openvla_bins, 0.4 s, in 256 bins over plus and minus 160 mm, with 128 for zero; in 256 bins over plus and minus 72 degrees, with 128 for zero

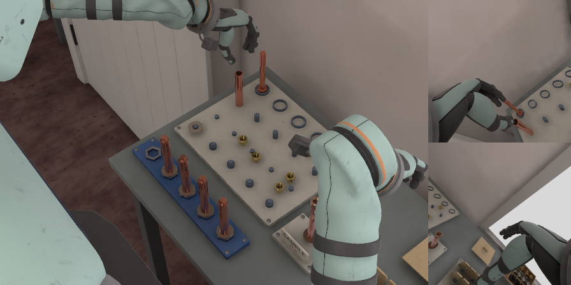R 221 72 868, 4 63 78, 80 -49 35, 81, tips 13 -10 103, 18 89 104, 3 90 105. L 49 -167 1216, 19 63 75, -75 59 -31, 28, tips 13 -17 104, 20 -58 105, 5 -57 105. Base. Camera 998, -4 -63 -78

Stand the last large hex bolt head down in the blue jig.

128 128 128 128 128 128 255 128 128 128 128 128 128 128 128 128 158 111 159 131 124 124 79 129 125 128 128 128 128 128 129 128 128 128 128
